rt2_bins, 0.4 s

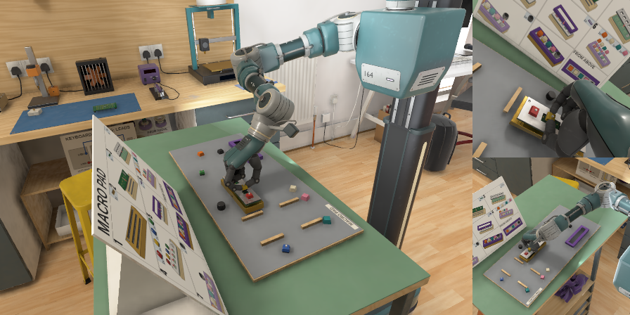R 570 49 44, 3 7 -100, 100 -3 3, 3, tips 17 33 106, 18 58 108, 7 44 64, -10 43 57, -22 41 52. Base. Camera 846 636 501, -36 -80 -49, -90 44 -6

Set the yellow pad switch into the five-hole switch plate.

0 128 130 126 129 127 126 255 128 128 128 128 128 128 128 128 128 128 128 128 128 128 128 128 128 128
